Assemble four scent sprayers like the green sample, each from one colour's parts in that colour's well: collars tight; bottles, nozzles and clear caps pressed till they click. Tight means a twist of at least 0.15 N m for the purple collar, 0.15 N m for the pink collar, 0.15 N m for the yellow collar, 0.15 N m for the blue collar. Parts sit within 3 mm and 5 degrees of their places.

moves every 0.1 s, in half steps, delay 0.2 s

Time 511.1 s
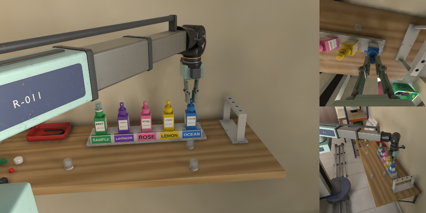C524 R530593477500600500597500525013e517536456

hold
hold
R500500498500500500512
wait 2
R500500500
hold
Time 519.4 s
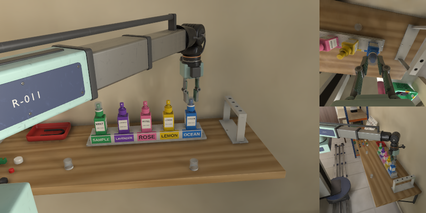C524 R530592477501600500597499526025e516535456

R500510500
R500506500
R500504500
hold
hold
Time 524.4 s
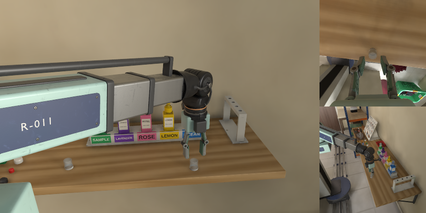C524 R527618425500600500597500526042e511557407

R500530500
R500518500
hold
hold
R500500500500502500460
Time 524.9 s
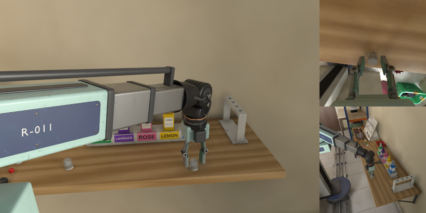C524 R527625425500600500597500526042e511563407

R500500500500502500460
R500500500500500500460
hold
hold
hold
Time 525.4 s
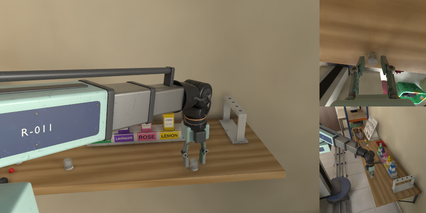C524 R527625425500600500597500526042e511563407

hold
R500500500500500500471
hold
hold
R500472500
R500442502
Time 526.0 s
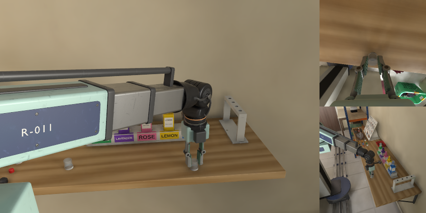C524 R527625425500600500597500526025e511563407

R496408508
R494392514
R490382524
R489378530
R485378538
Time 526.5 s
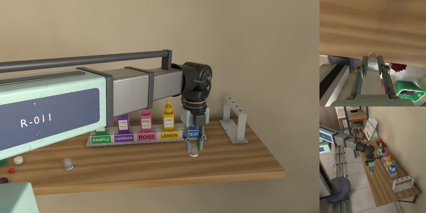C524 R527607427500600500597500526025e510547409

R483380546
R479392560
R473406575
R464432595
R460456609
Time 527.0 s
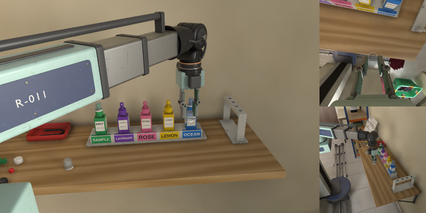C524 R523582438500600500597500526025e507527418

R456480617
R456496621
R456510621
R458520615
R466530589
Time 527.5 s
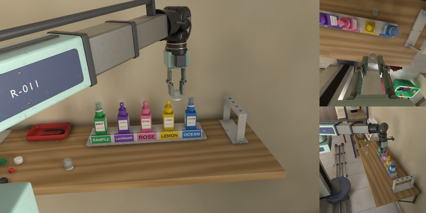C524 R515577460500600500597500526025e502522436

R477534560
R487528530
R496518514
hold
R500502502
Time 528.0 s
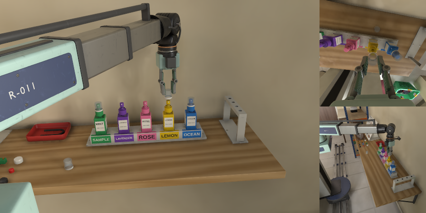C524 R509583475500600500597500526025e497527453

hold
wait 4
R500516500
R500530500498500500500
R500538500
R500536500
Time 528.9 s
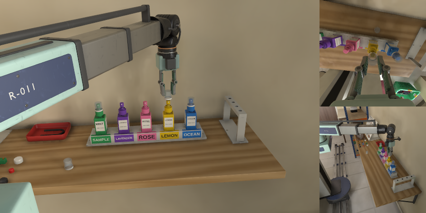C524 R509585475500600500597500526025e497529453

R500530500
R500522500
R500514500
hold
hold
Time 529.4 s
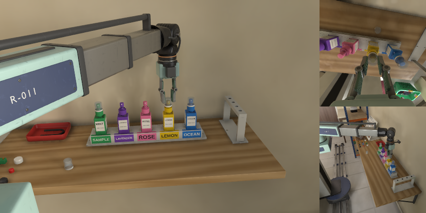C524 R509591475500600499597500526025e497535454

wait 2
R500510500
R500516500502500500500
R500522502
R500528502
R502530502
